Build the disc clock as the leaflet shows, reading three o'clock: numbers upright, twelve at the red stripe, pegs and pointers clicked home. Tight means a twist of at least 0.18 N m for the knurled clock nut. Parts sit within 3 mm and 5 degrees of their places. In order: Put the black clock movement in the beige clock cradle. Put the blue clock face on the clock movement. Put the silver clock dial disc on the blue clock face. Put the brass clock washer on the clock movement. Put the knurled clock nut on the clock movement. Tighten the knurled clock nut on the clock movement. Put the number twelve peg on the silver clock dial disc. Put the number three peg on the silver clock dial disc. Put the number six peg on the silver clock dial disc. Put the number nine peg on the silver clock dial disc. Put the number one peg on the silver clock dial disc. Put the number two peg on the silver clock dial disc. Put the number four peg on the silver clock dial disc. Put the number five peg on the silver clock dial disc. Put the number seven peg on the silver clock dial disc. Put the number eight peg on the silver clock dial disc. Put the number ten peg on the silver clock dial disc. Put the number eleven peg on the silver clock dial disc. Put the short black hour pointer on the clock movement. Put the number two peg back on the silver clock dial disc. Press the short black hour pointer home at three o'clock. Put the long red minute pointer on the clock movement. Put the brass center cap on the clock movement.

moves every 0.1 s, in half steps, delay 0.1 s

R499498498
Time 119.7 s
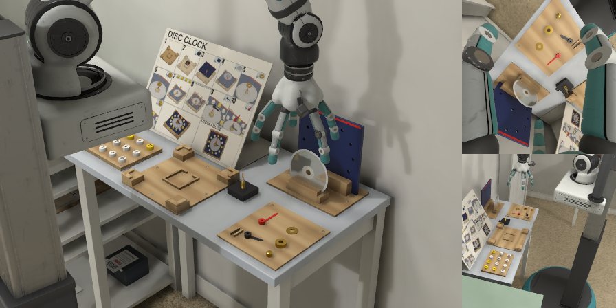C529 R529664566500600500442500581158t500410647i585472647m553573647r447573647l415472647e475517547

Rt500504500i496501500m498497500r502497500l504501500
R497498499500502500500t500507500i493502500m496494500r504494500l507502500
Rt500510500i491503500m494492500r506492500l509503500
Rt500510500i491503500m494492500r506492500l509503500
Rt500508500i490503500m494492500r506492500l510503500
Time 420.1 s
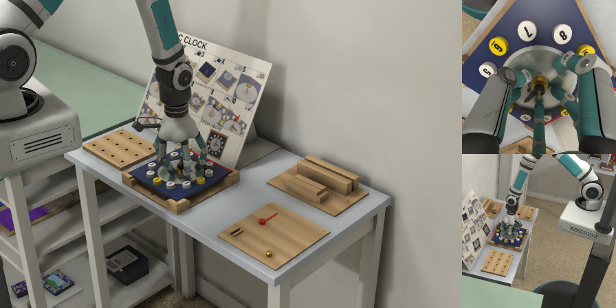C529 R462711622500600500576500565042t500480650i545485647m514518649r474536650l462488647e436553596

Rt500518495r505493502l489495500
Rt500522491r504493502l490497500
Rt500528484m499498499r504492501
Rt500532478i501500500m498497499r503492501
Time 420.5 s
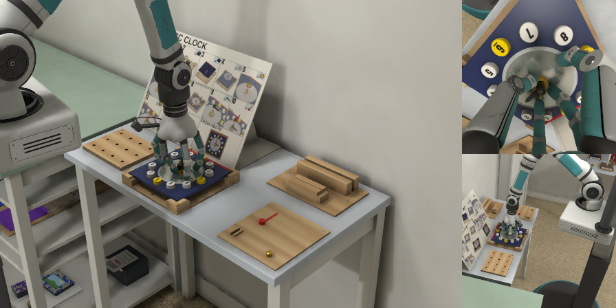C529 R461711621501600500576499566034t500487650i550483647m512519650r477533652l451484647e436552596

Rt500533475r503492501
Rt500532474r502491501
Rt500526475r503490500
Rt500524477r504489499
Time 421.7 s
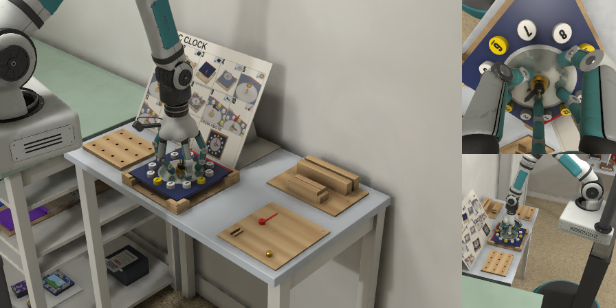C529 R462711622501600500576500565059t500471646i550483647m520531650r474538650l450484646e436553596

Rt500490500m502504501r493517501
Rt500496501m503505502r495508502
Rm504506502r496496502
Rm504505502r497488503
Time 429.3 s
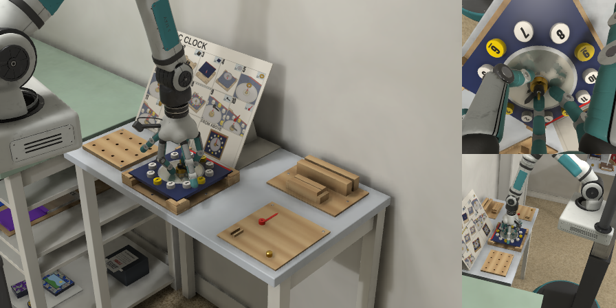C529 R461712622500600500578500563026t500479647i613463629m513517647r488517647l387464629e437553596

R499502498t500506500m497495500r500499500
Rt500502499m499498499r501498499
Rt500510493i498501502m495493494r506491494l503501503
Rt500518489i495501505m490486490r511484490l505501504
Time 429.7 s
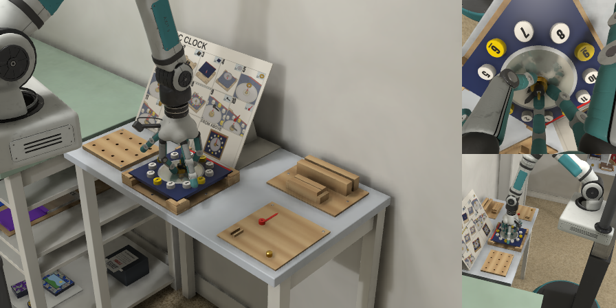C529 R461712622500600500578500563021t500482647i613464629m511515647r488516647l388464629e437553596

Rt500523485i494502505m487483487r514481487l506502505
Ri494502505m488483488l506502505
Rt500525483i493502506m486481486r515480485l506502505
R499502496500498500500t500528480i496501503m485479483r517478483l506502505
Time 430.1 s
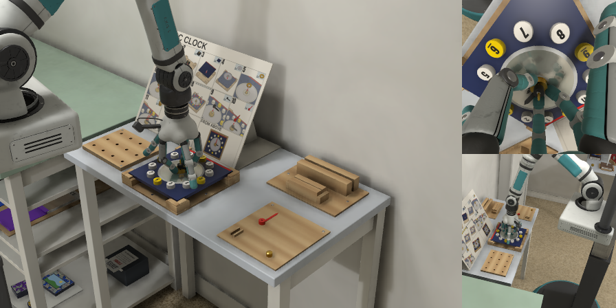C529 R461712622500600500578500562019t500484646i603467638m510514646r489515646l395466635e437554596

R499502496500492500500t500528479i497501502r517478482l506502504
R499502496500474500500r518478482l506502504
R499504496500452500500i498501501l507502504
R499504498501442502500i497501502m486478483l507502504
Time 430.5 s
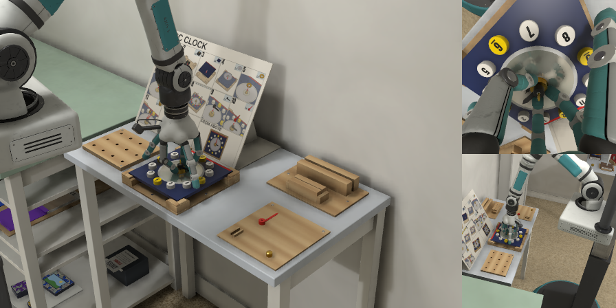C529 R461712622501600500565499576019t500484646i599468640m508515646r486513646l402468640e437554596

R501504497499440503500i496501502r521481482l507502504
R502504495498438501500i496501502m490476483r525483482l507502503
R501504497500438500500m492475484r526484482
R497504499500440500500t499528480i496501502m493473483r522484483
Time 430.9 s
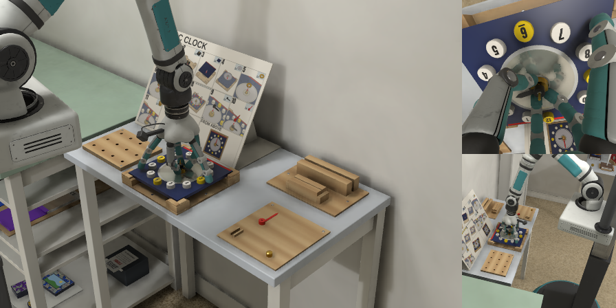C529 R462712622500600500527500596018t500484645i595469643m504517645r487511645l411471645e437554596

R497502499500440500500
R497502499500438500500t499527480i496501502m497471483r524486484
R499502498500442500500t499527480i497501501m499469483
R499502498500462500500t498527480m501468483r526489484
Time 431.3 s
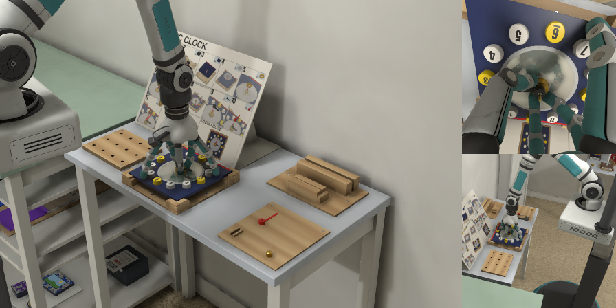C529 R462712622501600500484500599015t500485645i591470644m502518645r488506644l411471645e437554596

Rt498527480i498501501m500468482r523493487
Rt498527481m501467482
Rt497527481r523495488
Rt498521486m500473486r516493490
R493500498500502500500t499507496m498492497r506498498
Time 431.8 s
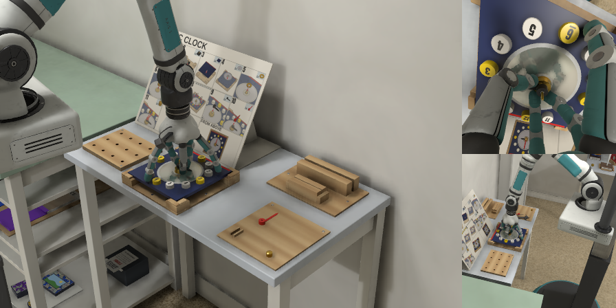C529 R462712622500600500479500598015t500485645i589471645m501518645r488506644l411471645e437554596

R493498498500508500500t500499500i501500500m500501500r500501500
R493496498499512503500r500501500
R495494498499512503500m501500500
R497490497500510500500t500500499m502500500r501501499
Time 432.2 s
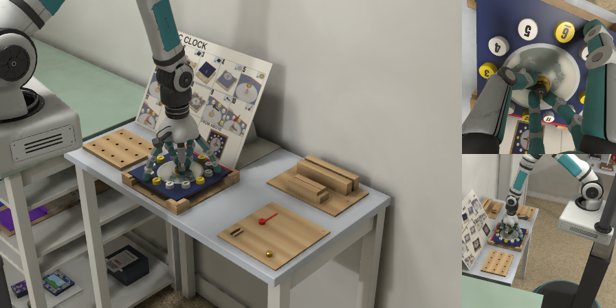C529 R462712622500600500485500599020t500482646i590471645m501520645r485507645l411471645e437554596

R497488497500512500500t500498499i502499498m504501500r500504499l497499499
R497488499500526500500m505502500r500504499
R499490498500540500500i505498497m504501500r499505500l495498498
R501492497502550499500t500498501i512496493m505499501r500505502l488496493
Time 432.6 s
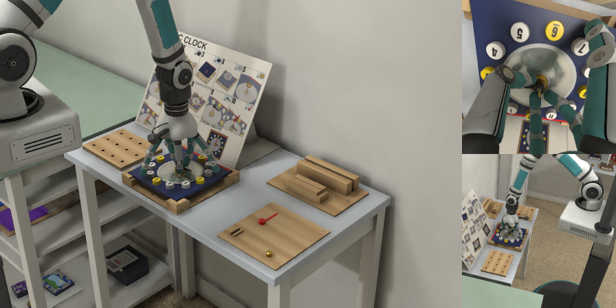C529 R461710622500600500502500600024t500480645i591470644m505521645r485511644l409470644e436552595

R501496497502556499500i516495490m506498501r501506502l485495491
R499498498500558500500t500498501i514495490m506498501r501505502l486496490
R499498498500552500500i510497492l490497492
R499500498500532500500i506498495r500502501
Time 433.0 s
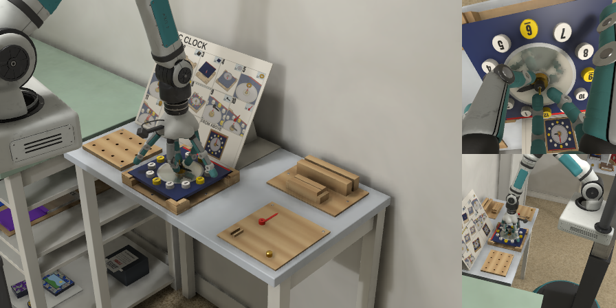C529 R461709622500600500542500591028t500478646i607465634m512519646r486517646l393465634e436552595

Ri504499497l498499498
Rl497499498
Ri501500499
Rl496499497
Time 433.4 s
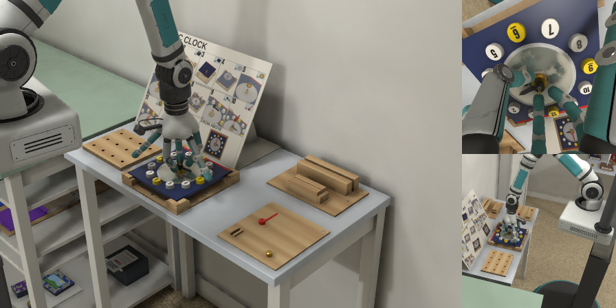C529 R461710622500600500550500586029t500478646i612464630m513519646r486518646l392465634e436552595

Rl496499496
Rt500501500m500499500r501499500l497499497
Rt500504500m498496500r503497500
R499500498
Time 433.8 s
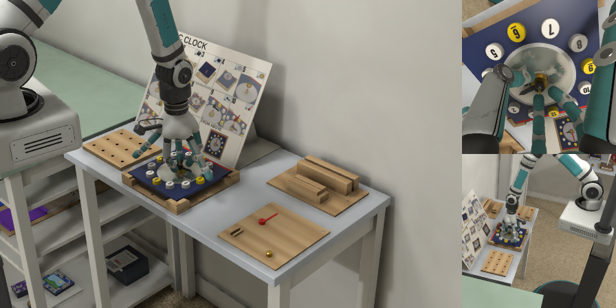C529 R461710622500600500550500587028t500478646i611464631m513518646r487518646l390464632e436552595

Rt500504500r503496500
Rt500504500m498496500r503496500
R501500497t500504500m498497500r503496500
Rt500504500m498497500r503496500
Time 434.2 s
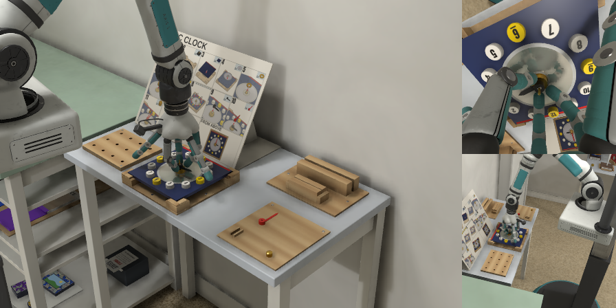C529 R461710622500600500550500587017t500483646i611464631m510514646r490513647l390464632e436552595

Rt500504500m497496500r503496500
R499500496t500499500r500500499
Rt500500499m496495499r500500499
Rt500500499m496495499
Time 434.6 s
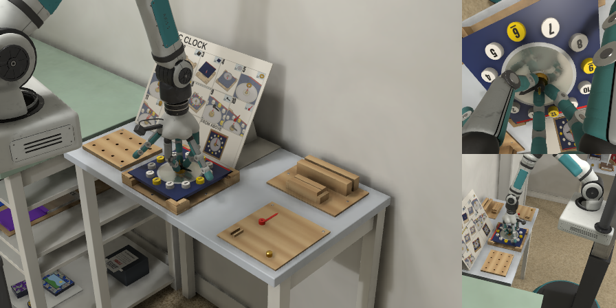C529 R462710622500600500550500587014t500484647i611464631m509512648r492511647l390464632e436552595

R499502496m496494499
Rm495494499
R498504494m495493500
Rm494492500
